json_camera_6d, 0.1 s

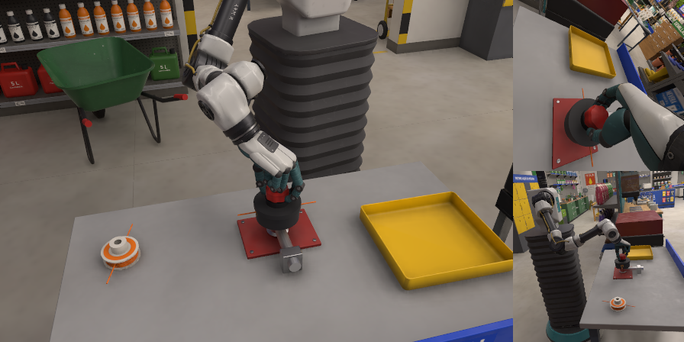R 42 42 862, 3 83 56, 93 19 -32, 38, tips 15 20 124, 25 72 125, 6 73 125, -10 42 58, -22 41 53. Base. Camera 638, -3 -83 -56
{"arm": {"position": [0.042, 0.042, 0.862], "rotation": [0.370, -0.528, 0.764, 0.928, 0.187, -0.321], "gripper": 0.038, "thumb": [0.015, 0.020, 0.124], "index": [0.025, 0.072, 0.125], "middle": [0.006, 0.073, 0.125], "ring": [-0.010, 0.042, 0.058], "little": [-0.022, 0.041, 0.053]}, "base": [0.000, 0.000, 0.000]}

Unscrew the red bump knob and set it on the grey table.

{"arm": {"position": [0.043, 0.042, 0.863], "rotation": [-0.083, -0.563, 0.822, 0.996, -0.076, 0.049], "gripper": 0.023, "thumb": [0.015, 0.046, 0.117], "index": [0.022, 0.061, 0.122], "middle": [0.007, 0.061, 0.121], "ring": [-0.010, 0.043, 0.057], "little": [-0.022, 0.041, 0.052]}, "base": [0.000, 0.000, 0.000]}
